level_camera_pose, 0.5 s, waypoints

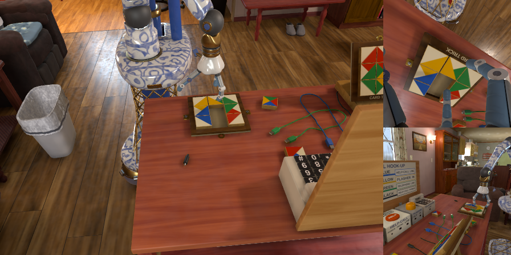R 45 575 789, -1 100 0, 100 1 7, 126, tips 0 -112 126, 44 25 147, -44 25 147. Base. Camera 1426, -3 69 72, 100 4 0
R511644447499600500600501507126t500500500i500500500m500500500 B500500500

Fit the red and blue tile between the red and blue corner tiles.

R511642447500600500600500507126t500501500 B500501499
